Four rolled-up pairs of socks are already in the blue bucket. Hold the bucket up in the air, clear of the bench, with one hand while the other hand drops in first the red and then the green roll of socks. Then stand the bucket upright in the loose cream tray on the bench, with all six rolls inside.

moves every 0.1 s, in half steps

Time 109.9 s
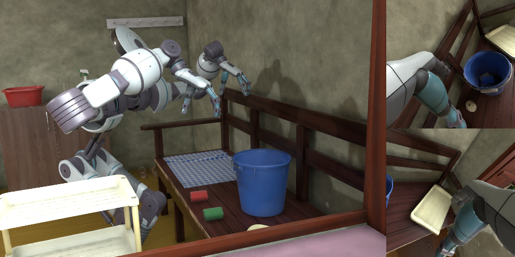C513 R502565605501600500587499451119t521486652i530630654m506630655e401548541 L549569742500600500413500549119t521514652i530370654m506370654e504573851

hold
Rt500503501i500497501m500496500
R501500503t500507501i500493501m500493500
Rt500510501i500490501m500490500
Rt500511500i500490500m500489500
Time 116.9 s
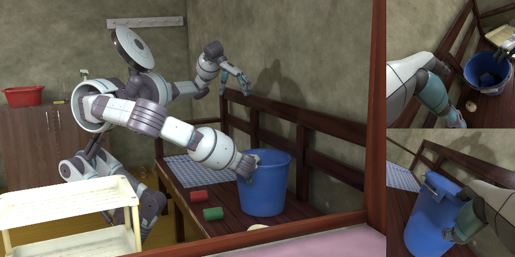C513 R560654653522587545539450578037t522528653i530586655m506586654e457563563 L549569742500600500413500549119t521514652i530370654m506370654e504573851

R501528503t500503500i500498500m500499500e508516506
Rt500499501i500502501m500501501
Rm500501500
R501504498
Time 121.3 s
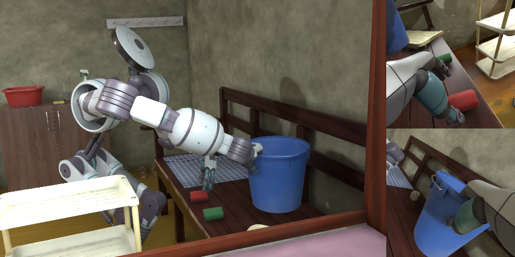C513 R556628612526588539548453574000t524553651i529574653m506568655e435543552 L502682713467594493479500598100t522502654i530382655m506382654e454649834

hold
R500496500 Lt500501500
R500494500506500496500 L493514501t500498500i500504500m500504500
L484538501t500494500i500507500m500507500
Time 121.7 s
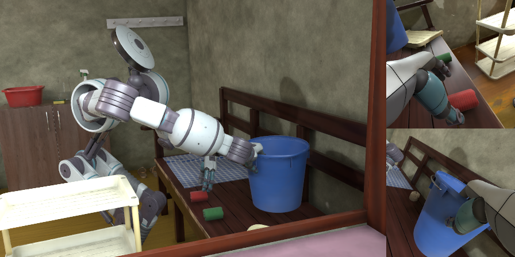C513 R557628612526588540548452573000t524553651i530574652m505568655e435544552 L501684713467594493479500598097t522501654i530384655m506384654e453649834

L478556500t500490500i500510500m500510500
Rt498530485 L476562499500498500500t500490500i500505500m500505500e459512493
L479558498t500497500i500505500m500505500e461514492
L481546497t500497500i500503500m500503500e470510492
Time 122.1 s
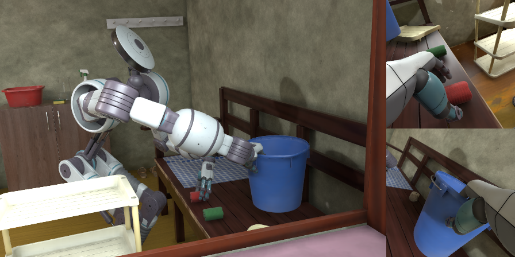C513 R556628612526588540548452573000t524553651i530574652m505568655e435544552 L497696713466594493478500598080t522492654i530392655m506392654e446651833

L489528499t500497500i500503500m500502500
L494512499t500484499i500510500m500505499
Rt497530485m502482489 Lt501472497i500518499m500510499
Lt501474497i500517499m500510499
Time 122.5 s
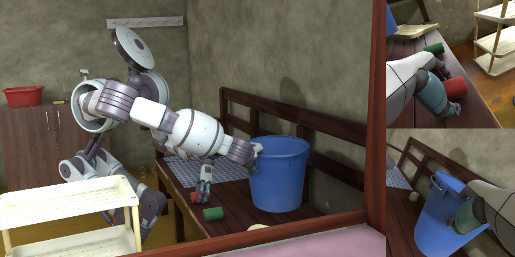C513 R556628612526588540548452573000t522553651i530574652m502567654e435544552 L496698713467594493478500598061t521480653i530399655m506399654e443652833

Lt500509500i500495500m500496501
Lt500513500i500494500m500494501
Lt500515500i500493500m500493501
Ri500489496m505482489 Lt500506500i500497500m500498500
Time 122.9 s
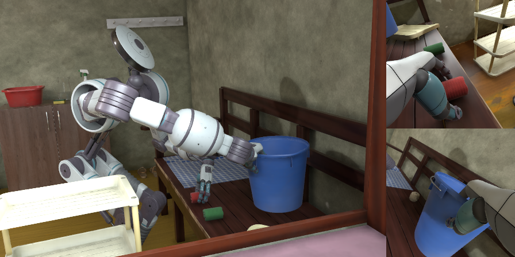C513 R556628612526588540548452573000t522553651i530574652m502567654e435544552 L496698713467594493478500598079t521492653i530393655m506393655e443652833

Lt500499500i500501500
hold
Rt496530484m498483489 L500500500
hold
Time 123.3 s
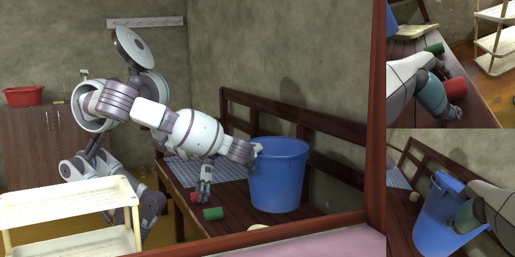C513 R556628612526588540548452573000t524552652i531573652m513567654e435544552 L496698713467594493478500598076t521490653i530394655m506394655e443652833

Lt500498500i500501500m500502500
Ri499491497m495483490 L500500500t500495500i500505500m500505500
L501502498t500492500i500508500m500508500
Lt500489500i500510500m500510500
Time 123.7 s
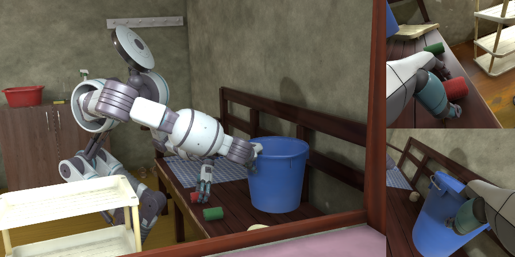C513 R556628612526588540548452573000t524552652i531573652m513567654e435544552 L496698713467594493478500598065t521485653i530400655m506400655e444652832

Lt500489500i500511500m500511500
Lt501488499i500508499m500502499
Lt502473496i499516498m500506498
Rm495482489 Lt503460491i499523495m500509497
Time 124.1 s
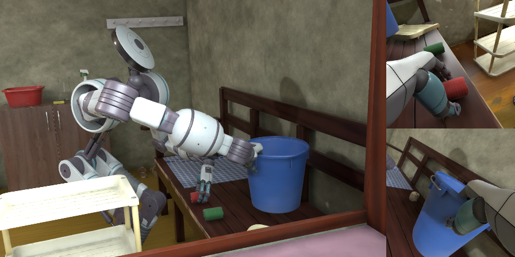C513 R557628612526588540548452573000t524552652i531573652m512567654e435544552 L496698713467594493478500598057t521480653i530403655m506403654e444652832

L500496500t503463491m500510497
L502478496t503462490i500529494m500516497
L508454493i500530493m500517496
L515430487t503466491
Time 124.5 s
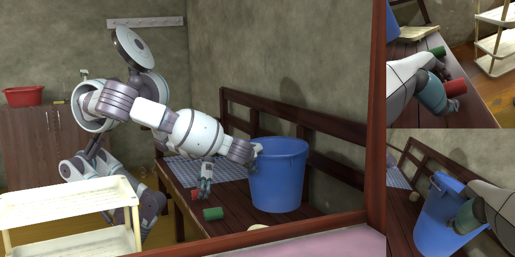C513 R556628612526588540548452573000t522552651i530573652m509568654e435544552 L497692712467594493478500598042t521473652i530410654m506410653e446652832

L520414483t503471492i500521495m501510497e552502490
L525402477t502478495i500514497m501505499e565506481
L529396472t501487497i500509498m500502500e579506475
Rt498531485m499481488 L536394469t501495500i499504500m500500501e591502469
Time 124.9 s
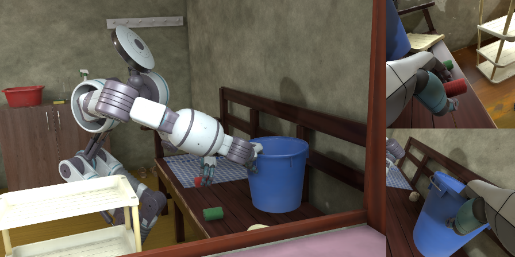C513 R556628612526588540548452573000t522552651i530573652m508568654e435544552 L503673707467594493478500598038t521470652i530412654m506411653e458652830

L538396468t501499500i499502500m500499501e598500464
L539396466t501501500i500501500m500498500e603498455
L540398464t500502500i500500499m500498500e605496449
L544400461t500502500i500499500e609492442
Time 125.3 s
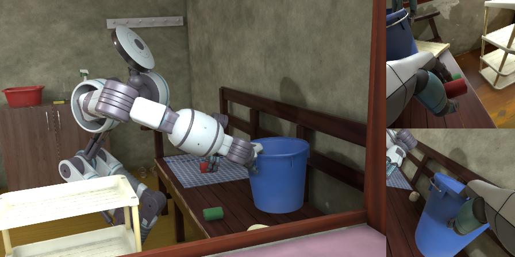C513 R557628612526588540548452573000t520552652i530573652m503567654e435544552 L511652700467594493478500598045t521474653i530410654m506409654e479652821

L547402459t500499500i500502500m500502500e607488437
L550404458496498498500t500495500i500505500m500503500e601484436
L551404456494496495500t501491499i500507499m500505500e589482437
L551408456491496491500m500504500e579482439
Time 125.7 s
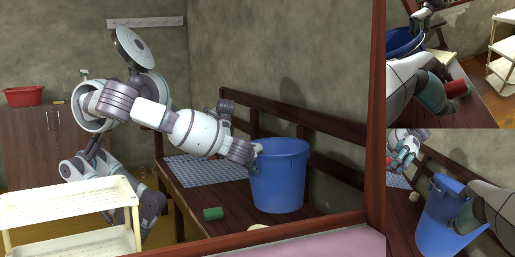C513 R556628612526588540548452573000t520552652i530573652m503567654e435544552 L521632691469595490477502597045t521475653i530410654m506410655e500649809

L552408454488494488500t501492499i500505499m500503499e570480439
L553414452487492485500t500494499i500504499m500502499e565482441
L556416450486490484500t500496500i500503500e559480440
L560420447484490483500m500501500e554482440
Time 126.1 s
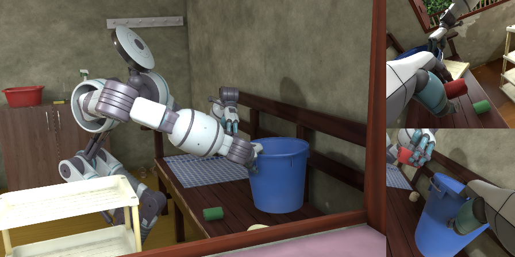C513 R556628612526588540548452573000t520552652i530573652m503567654e435544552 L533615680480596481472513595046t521476653i530409655m506410654e514645796

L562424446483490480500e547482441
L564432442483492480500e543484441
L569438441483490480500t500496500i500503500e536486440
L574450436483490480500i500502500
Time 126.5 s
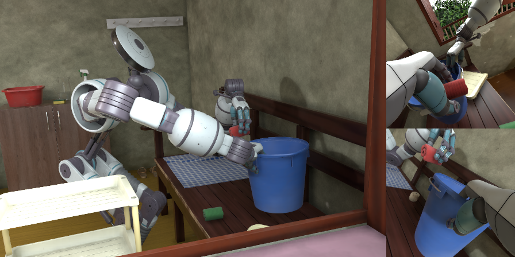C513 R556628612526588540548452573000t520552652i530573652m503567654e435544552 L548601668494595470469527591048t521477654i530409655m506409655e524641784

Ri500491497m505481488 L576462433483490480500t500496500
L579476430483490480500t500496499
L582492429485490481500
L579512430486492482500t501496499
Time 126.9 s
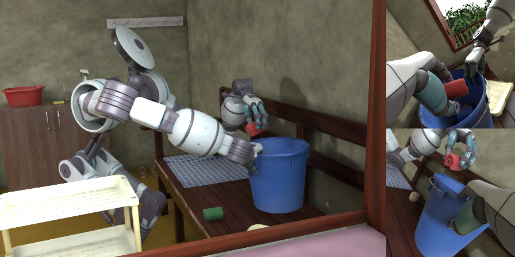C513 R556628612526588540548452573000t520552652i530573652m503567654e435544552 L565597653507591460468540586049t521478653i530409655m506409655e529640772

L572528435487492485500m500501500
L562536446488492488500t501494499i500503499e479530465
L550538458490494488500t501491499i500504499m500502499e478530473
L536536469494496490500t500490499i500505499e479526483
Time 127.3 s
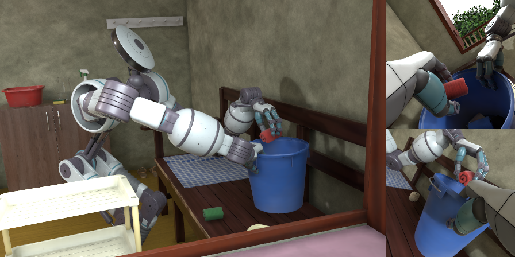C513 R557628612526588540548452573000t520552652i530573652m503567654e435544552 L577603642516588455468548582049t521478653i530409655m506409655e526644765

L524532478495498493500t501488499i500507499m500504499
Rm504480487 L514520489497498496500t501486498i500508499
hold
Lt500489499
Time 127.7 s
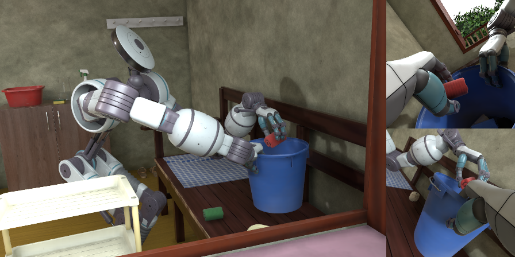C513 R557628612526588540548452573000t521552652i530573652m507567654e435544552 L580606640518587454468550581046t522476653i530409655m506409655e525646763

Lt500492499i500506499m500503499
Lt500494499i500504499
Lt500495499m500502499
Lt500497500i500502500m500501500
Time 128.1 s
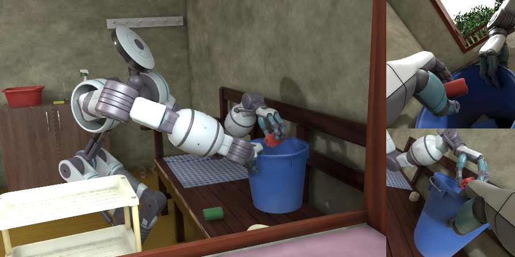C513 R557628612526588540548452573000t521552652i530573652m507567654e435544552 L580606640518587454468550581047t521477653i530410654m506410654e524646763

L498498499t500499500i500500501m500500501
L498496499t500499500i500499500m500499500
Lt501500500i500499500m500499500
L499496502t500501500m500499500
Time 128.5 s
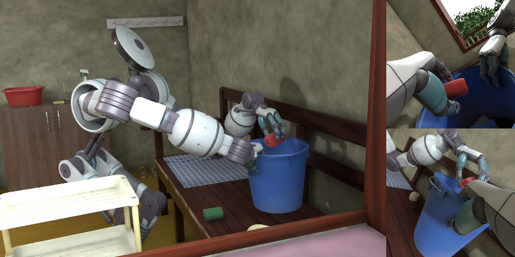C513 R557628612526588540548452573000t521552652i530573652m507567654e435544552 L580606640518587454468550581050t521478654i530407655m506408655e525646763

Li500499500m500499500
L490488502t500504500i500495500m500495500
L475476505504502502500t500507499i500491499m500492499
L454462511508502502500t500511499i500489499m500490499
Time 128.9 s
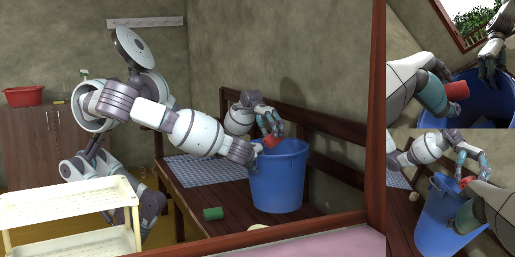C513 R557628612526588540548452573000t521552652i530573652m507567654e435544552 L577603641517588455468548582062t521484653i530401655m506402654e525645763

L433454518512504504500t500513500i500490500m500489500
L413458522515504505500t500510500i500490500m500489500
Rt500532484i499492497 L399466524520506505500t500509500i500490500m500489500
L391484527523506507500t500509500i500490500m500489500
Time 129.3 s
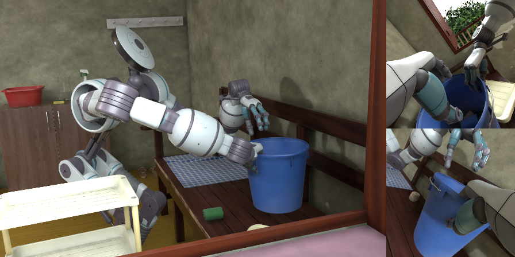C513 R557628612526588540548452573000t521552652i530574652m507567654e435544552 L559596646514592464470538587089t521497653i530387655m506388654e530640763

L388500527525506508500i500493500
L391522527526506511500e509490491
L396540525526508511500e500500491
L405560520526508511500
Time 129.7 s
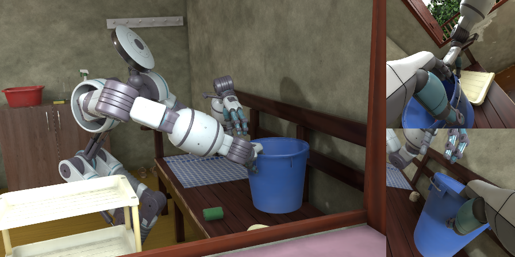C513 R556628612526588540548452573000t521552652i529574652m507567654e435544552 L537601651507598480472521594100t521503653i530382655m506382654e532637763

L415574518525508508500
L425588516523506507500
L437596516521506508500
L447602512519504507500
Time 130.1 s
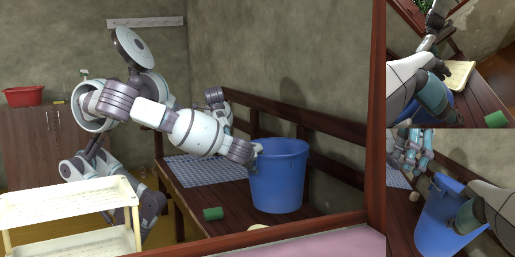C513 R556628612526588540548452573000t521552652i529574652m507567654e435544552 L522619655502600495475505597100t521503653i530382655m506382654e528642765

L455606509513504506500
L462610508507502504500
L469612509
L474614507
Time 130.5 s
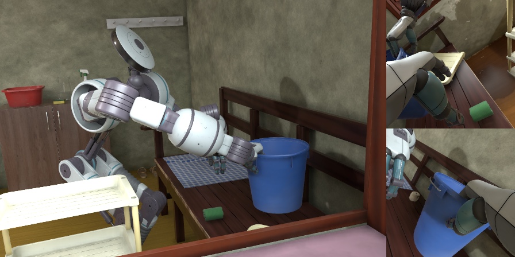C513 R556628612526588540548452573000t521552652i529574652m507567654e435544552 L515642657500600500476500597100t521503653i530382655m506382654e517651774

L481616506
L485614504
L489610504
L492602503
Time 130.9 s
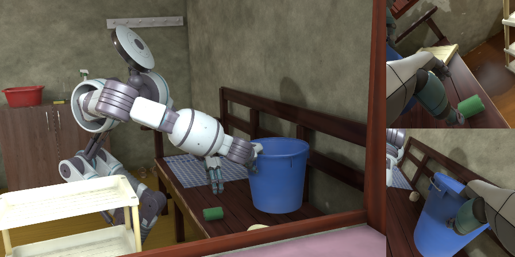C513 R556628612526588540548452573000t521552652i529574652m507567654e435544552 L512665658500600500476500597100t521503653i530382655m506382654e505657785

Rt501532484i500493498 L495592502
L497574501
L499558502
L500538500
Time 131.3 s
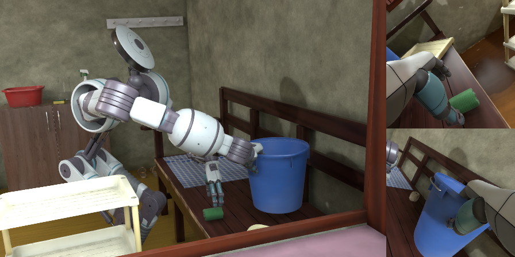C513 R557628612526588540548452573000t521552652i529574652m507567654e435544552 L512680658500600500476500597100t521503653i530382655m506382654e498660791

hold
L500502500
hold
hold
L499526502t500496500i500504500m500504500
